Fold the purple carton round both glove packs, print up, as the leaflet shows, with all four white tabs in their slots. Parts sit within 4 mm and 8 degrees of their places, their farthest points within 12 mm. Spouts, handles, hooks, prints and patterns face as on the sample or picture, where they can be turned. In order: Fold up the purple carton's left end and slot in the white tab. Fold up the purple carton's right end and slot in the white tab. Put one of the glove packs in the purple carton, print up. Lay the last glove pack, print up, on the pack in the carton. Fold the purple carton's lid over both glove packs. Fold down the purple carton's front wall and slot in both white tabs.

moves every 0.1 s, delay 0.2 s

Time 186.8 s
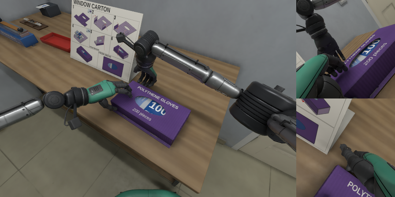C551 R487608352461587469542546578000t565596580i523575604m505584611r486578606l468568591e562564293 L474607331541587526426549454070t516495625i521411626m504408626r487411622l473412609e380562248 E500544

Ri500504500 Lt500499500
hold
Ri500501500
R501500500 L499499500
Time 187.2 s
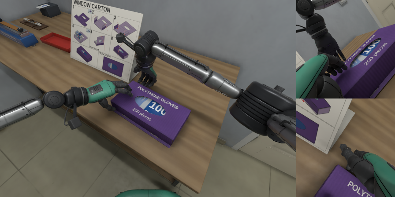C551 R487608352461587469541546578000t565596580i523580605m505584611r486578606l468568591e562564293 L474607332541587526426549454074t515498624i521409626m504408626r487409622l473410609e380562248 E500544

hold
hold
R500500500
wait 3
R504497501500498500500 L500495497500501499500t500505500i500494500m500495500r500494500l500493498
